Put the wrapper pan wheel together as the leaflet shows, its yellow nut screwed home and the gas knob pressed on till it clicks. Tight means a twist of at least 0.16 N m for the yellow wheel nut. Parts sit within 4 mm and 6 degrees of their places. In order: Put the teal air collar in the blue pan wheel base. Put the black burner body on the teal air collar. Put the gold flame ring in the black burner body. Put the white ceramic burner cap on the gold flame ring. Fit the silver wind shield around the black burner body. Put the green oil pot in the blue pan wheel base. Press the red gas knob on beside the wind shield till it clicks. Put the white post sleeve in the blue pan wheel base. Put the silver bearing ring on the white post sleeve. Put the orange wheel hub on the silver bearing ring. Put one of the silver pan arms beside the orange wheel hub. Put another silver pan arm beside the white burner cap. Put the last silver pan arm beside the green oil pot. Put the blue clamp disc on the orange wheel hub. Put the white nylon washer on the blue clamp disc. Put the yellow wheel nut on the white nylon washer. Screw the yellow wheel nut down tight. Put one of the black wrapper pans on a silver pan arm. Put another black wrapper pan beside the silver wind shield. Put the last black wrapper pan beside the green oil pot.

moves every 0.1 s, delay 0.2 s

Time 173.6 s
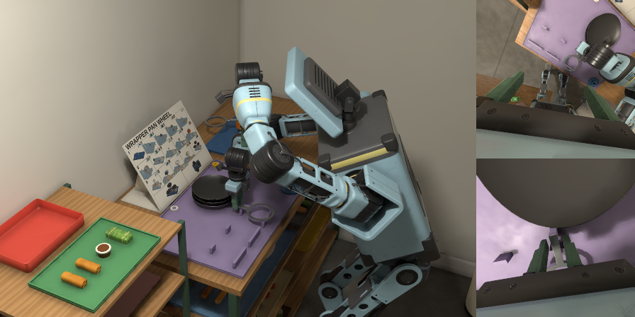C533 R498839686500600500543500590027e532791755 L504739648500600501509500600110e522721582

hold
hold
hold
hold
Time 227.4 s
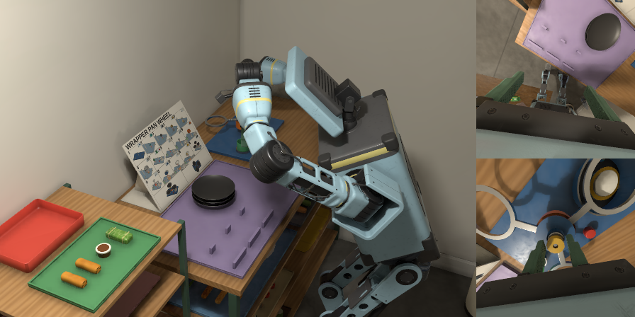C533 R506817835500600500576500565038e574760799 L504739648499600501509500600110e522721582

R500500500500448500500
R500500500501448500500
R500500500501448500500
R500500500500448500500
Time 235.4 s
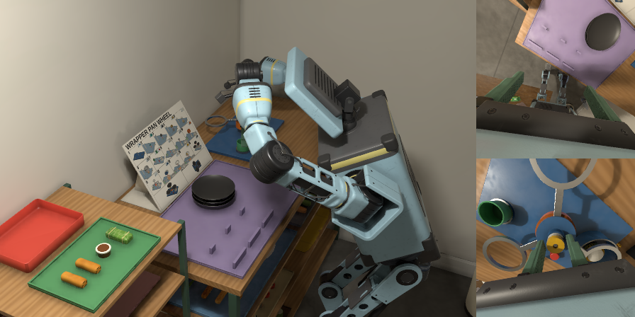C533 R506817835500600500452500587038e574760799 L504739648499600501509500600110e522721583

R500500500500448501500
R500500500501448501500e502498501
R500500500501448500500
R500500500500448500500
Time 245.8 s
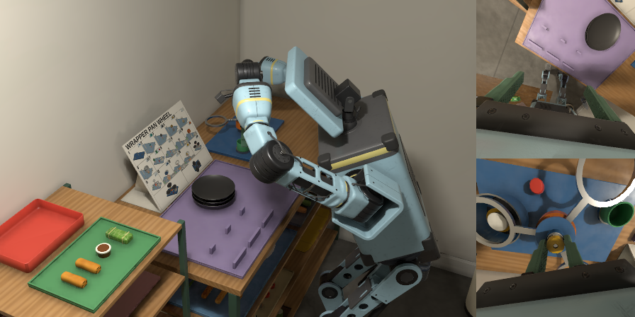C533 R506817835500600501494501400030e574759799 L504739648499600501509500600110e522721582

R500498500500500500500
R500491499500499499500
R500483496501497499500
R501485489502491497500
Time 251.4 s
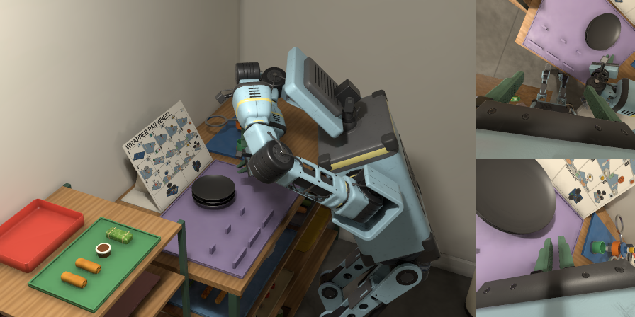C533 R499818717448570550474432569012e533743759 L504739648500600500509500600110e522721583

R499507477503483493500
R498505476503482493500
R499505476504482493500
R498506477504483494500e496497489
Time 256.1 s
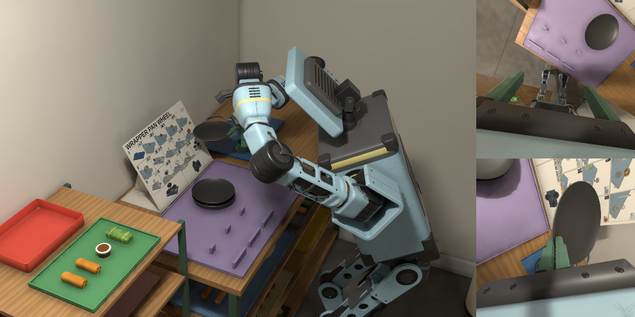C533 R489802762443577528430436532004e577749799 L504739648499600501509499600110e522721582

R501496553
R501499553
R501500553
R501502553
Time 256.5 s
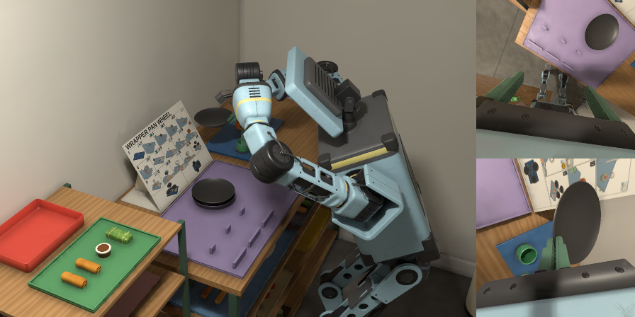C533 R489799785443577528430436531004e590755803 L504739648499600501509499600110e522721582

R501506553
R501510551
R501513547502500501500
R500514534
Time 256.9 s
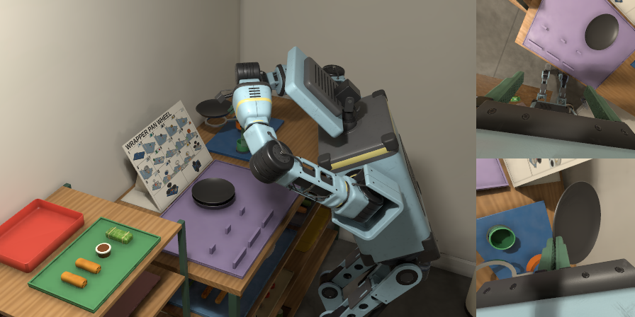C533 R489800806443577528430436531004e597760804 L504739648499600501509499600110e522721582

R500513520
R500507508
hold
hold
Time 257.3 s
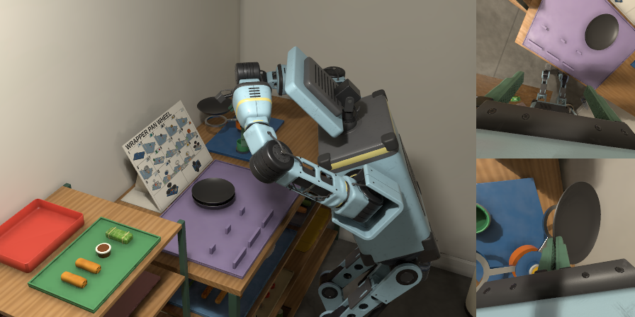C533 R489807824443577529430436531004e598762805 L504739648499600501509500600110e522721582

hold
hold
R499507500
R499515499
R499521499500500502500
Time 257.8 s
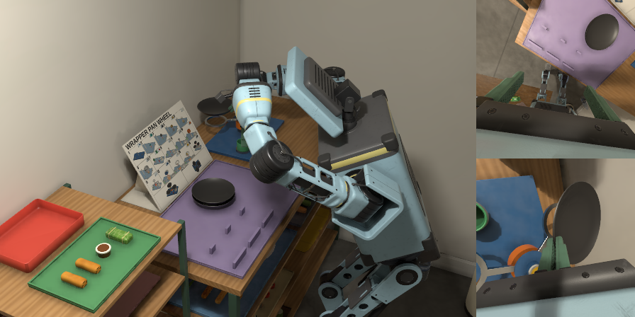C533 R489807825443576529430436530004e598762804 L504739648499600501509500600110e522721582

R499522499
R500519500
R500513500
R500509500
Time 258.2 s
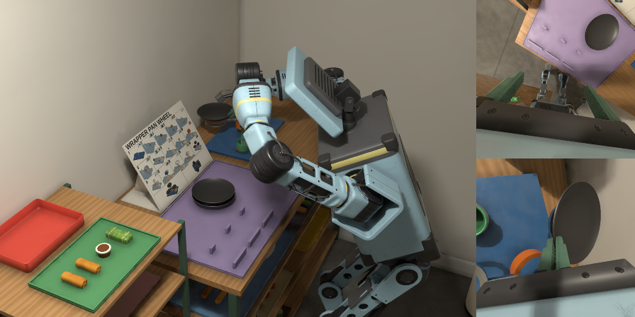C533 R488816825442576529431435531004e597763804 L504739648499600501509500600110e522721582

R501508500
R501507500501501500500
R500506500
R500503500
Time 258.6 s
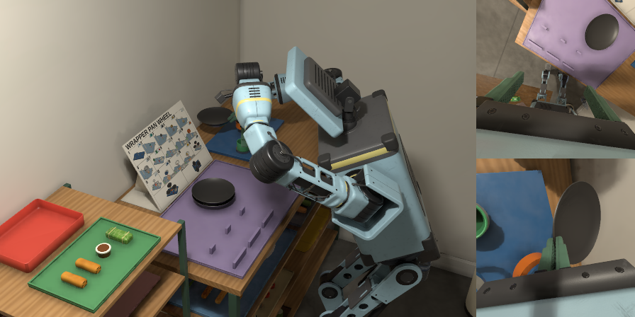C533 R488821825441576529431435530004e596763804 L504739648499600501509500600110e522721582

R500501500
hold
hold
R500501500499500500513
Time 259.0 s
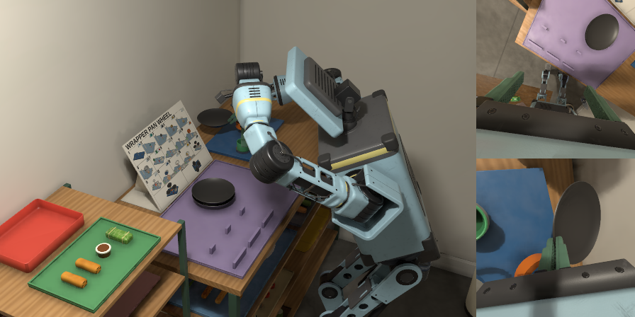C533 R488822825442576530431435530004e596763804 L504739648499600501509500600110e522721582

hold
hold
hold
R501499499
R506493497
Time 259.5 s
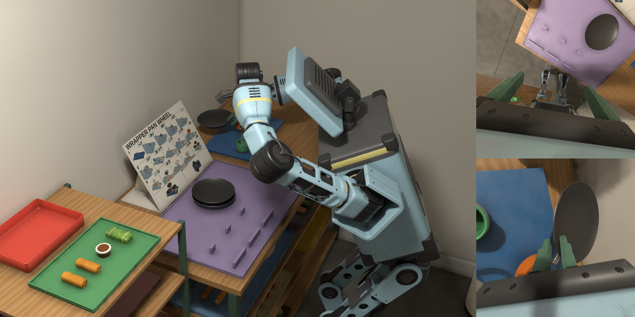C533 R488823825442576529431435531017e595763804 L504739648500600501509500600110e522721582

R510487492
R510489477
R507495461
R504500452
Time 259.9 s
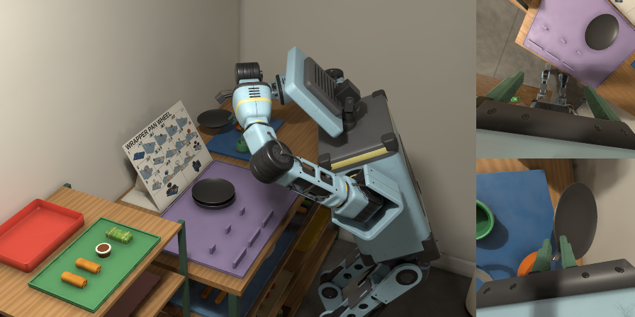C533 R491820823442576529431435531017e599764805 L504739648500600501509500600110e522721582

R502503449
R501504447
R502505447
R502505448e479493499
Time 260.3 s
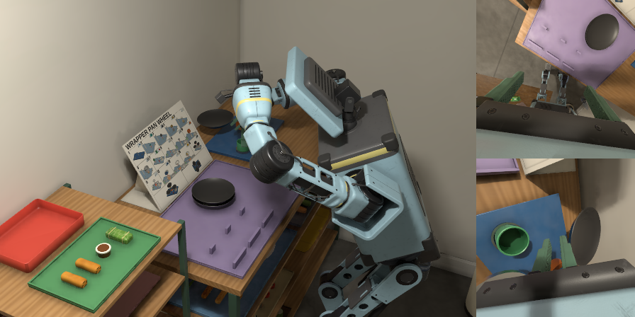C533 R493819806442576530431435531017e599764805 L504739648500600501509500600110e522721582

R501504448499500499497e474489497
R501503448
R502504447
R502505448
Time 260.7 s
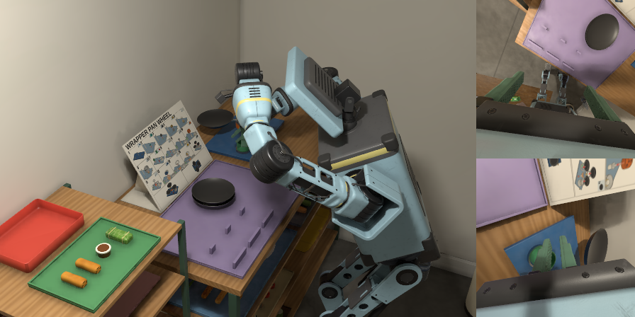C533 R494821780442576529431435531014e590761804 L504739648500600500509500600110e522721582

R502504448
R502504448e456495482
R501504448e453495477
R501504448e452495473
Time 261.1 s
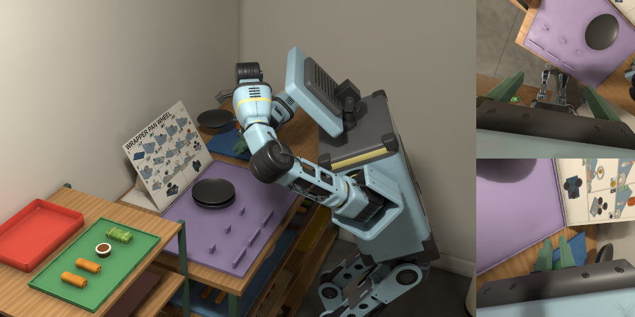C533 R495823760442576529431435532014e574759799 L504739648499600500509500600110e522721582

R502505448e454499471
R501504448e455500467
R501504448e456502461
R502505448e459505458
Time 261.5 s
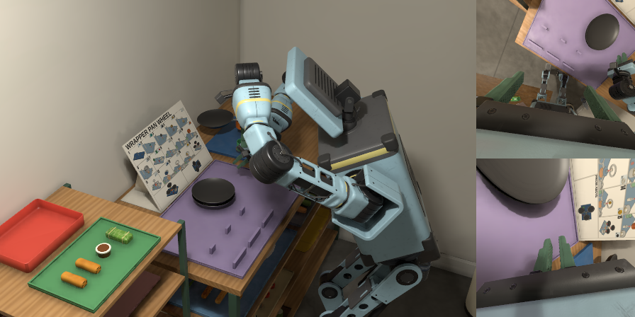C533 R496825734442576529431435532014e554758787 L504740648500600500509500600110e522721582

R501503448e463506455
R501505449e468508456
R500506453e473508456
R497508467
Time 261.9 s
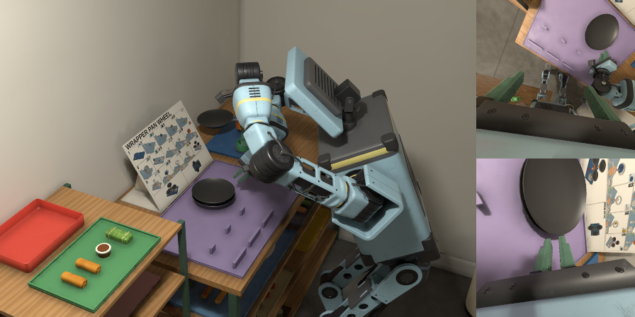C533 R497826714442576528431435532014e536760769 L504739648499600500509500600110e522721582

R494510481
R495506492
hold
hold
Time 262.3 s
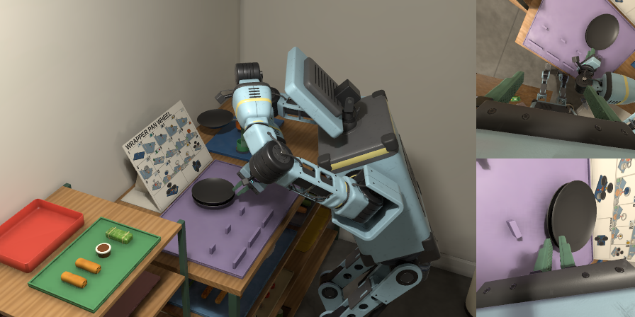C533 R496830696442576529431436532014e528763754 L504739648500600501509500600110e522721582

hold
R496504503
R492508505
R491510505
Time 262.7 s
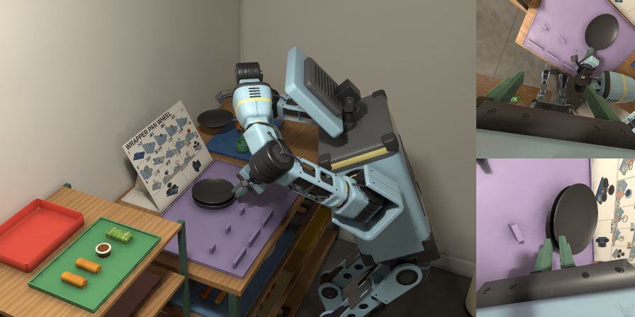C533 R495830696442577528431436532014e527764754 L504739648499600501509500600110e522721582

R491509504
R493506504
R493503504
R494502503
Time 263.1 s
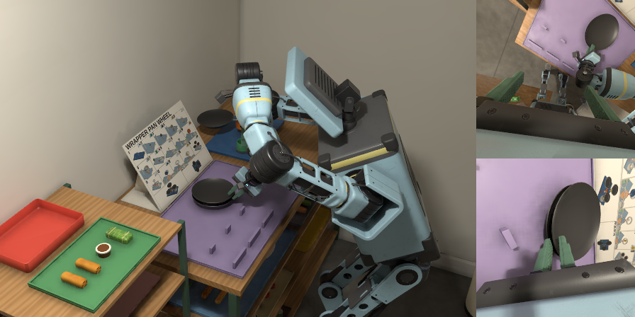C533 R491834698442577528430436532014e528766755 L504739648499600501509500600110e522721582

R495502502
R495503502
R496504502
R498503501499500500500
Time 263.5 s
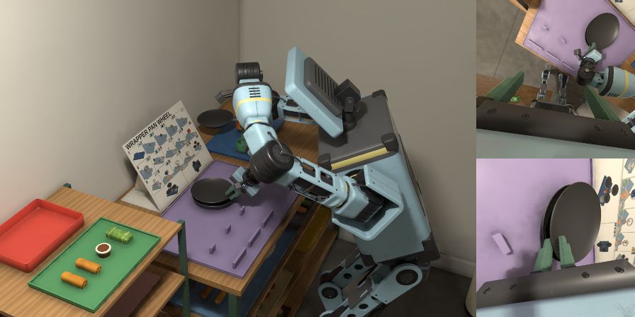C533 R489835699442577528431436532014e528766756 L504739648499600501509500600110e522721582

hold
R500501500
R500501500500500500486
hold
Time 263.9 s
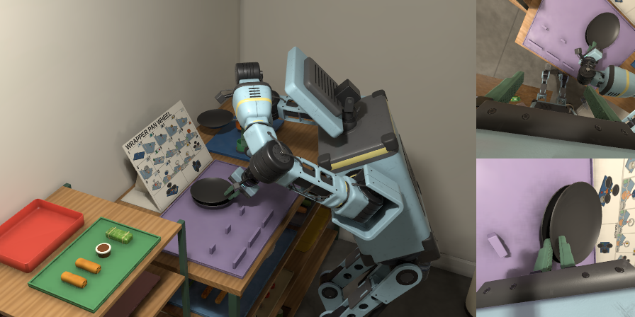C533 R488836699442577528431436533014e528767756 L504739648500600501509500600110e522721582

hold
hold
R500500500
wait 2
R500490501
R501481504
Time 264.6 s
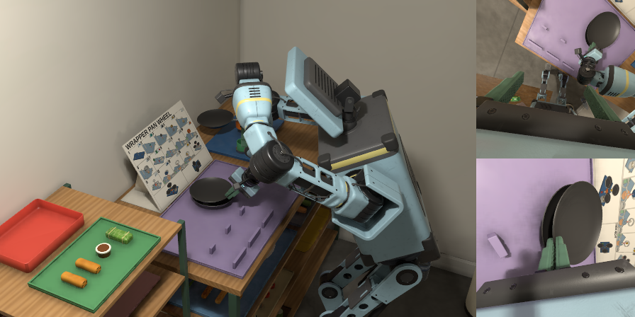C533 R488836699442576528431435533004e528767756 L504739648499600501509500600110e522721582

R504475519501504500500e508482515
R508475534501508501500e514483524
R510478545501509501500e521485533
R511482549500510500500e526488537
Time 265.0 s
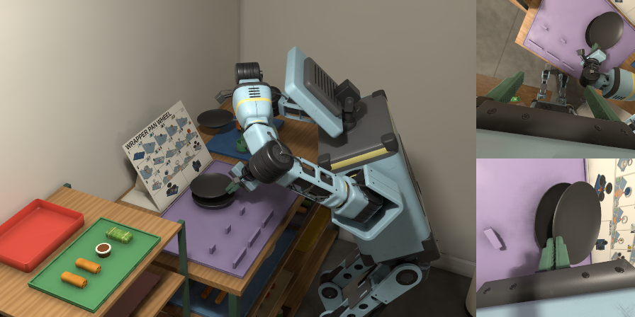C533 R489830703444577529431437534004e530762760 L504739648500600501509499600110e522721582

R511483551501511500500e528490535
R512483551501511501500e531491534
R512484550501510501500e533492532
R512484550501510500500e535495530
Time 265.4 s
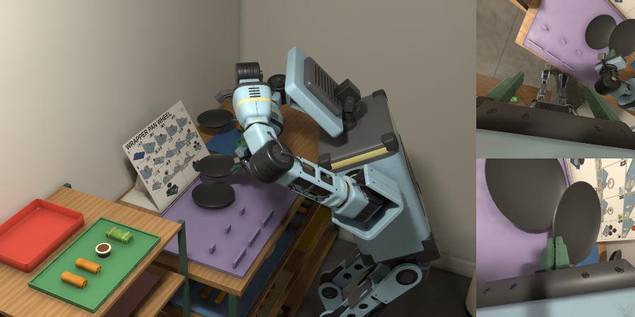C533 R493821724448577537437437544004e541757775 L504739648499600501509499600110e522721582

R512483550501511500500e537496529
R511482550501511501500e538497526
R512484550501510500500e537499521
R511484550501510500500e538500520
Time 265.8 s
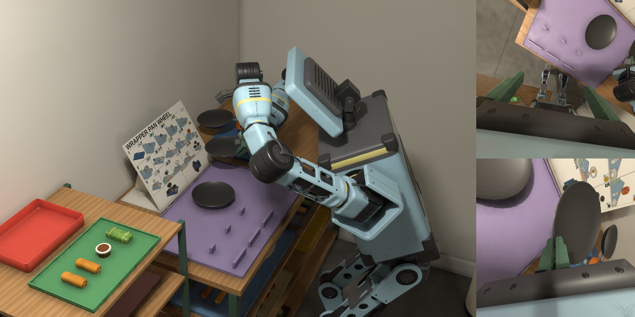C533 R498814746455577545444436553004e557754789 L504739648499600501509499600110e522721582

R512485550501511501500e537502517
R512486550501511501500e536505515
R512487551501511500500e535507512
R513489552501511500500e532508510
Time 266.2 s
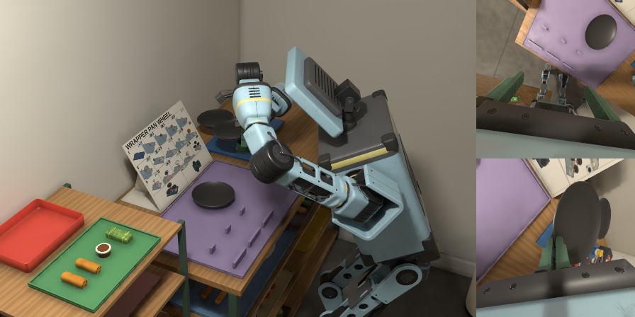C533 R503808768463577552453436561004e573755798 L504739648500600501509499600110e522721582

R512492551502510500500e530508508
R512496552502510500500e527508507
R512498552501511500500e524507504
R513499552501511501500
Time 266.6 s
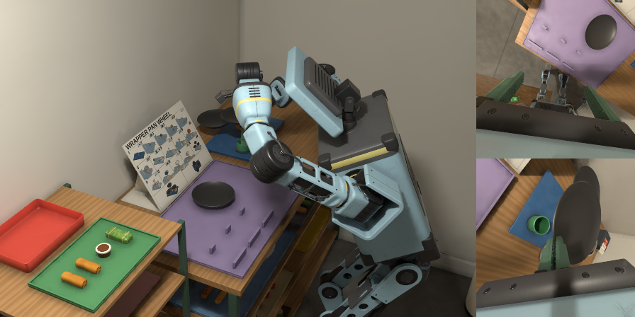C533 R508803788471577557462436567004e588758803 L504739648499600501509499600110e522721582

R512499551501510501500
R513500552501510500500
R513500552502511500500
R512501551502511500500
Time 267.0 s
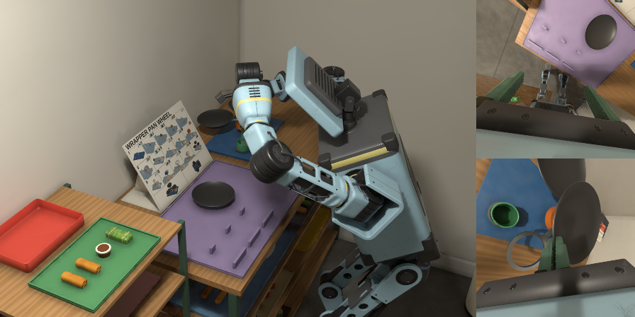C533 R514803814481577561475436573004e598761804 L504739648499600501509499600110e522721582

R512503550501510500500
R511504547501509501500
R508507534501507500500
R505508521502504500500
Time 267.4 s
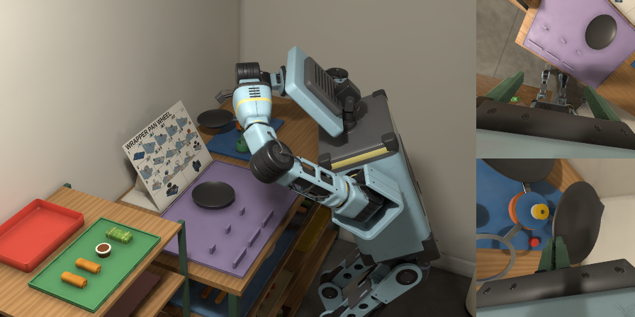C533 R519804837492577564486436576004e601763805 L504739648499600501509499600110e522721582

R501505509502502500500
hold
hold
R500499499
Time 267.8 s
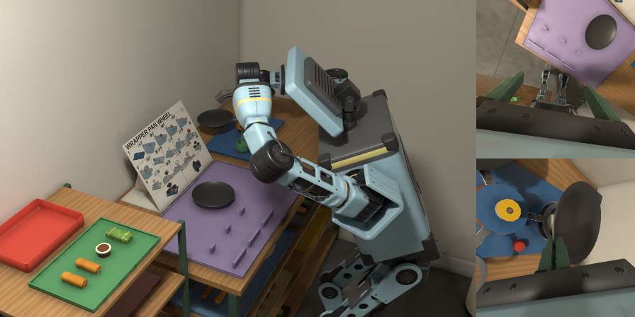C533 R522807848497576565492435576004e601763805 L504739648499600501509500600110e522721582

R500501499
R500507499
R499514499
R499519499
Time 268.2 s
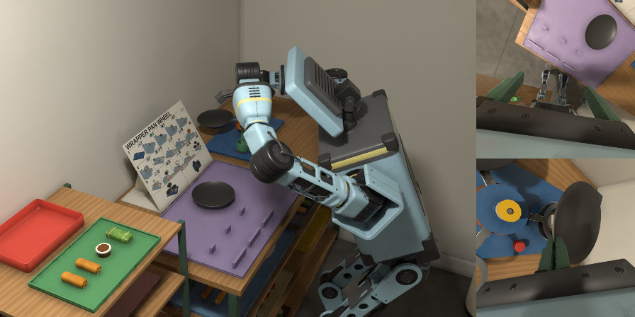C533 R522807848497576565492435576004e601763805 L504739648499600501509500600110e522721582

R499521500
R500517500
R500511499
R500508499
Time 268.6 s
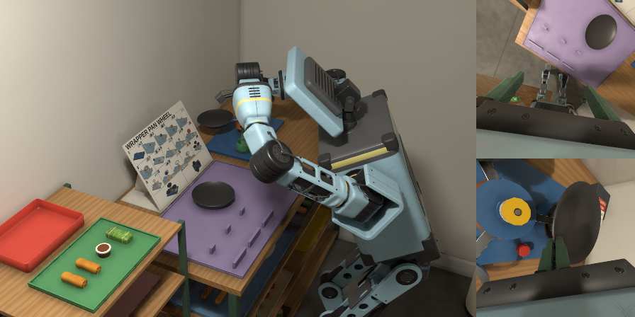C533 R521816847497576565492435576004e600764805 L504739648499600500509500600110e522721582

R500508500
R500508500
R500507499
R500503500
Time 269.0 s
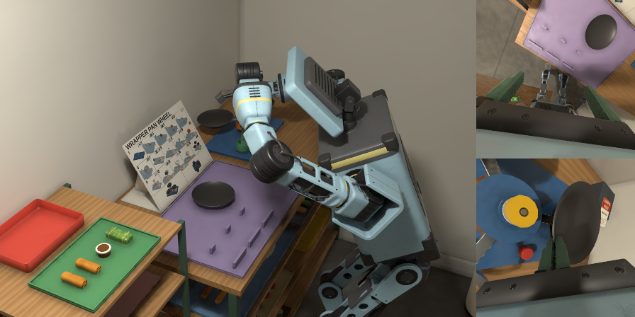C533 R521821847497576565492435576004e599765805 L504739648499600501509500600110e522721582

hold
hold
R500500500501500500500
hold
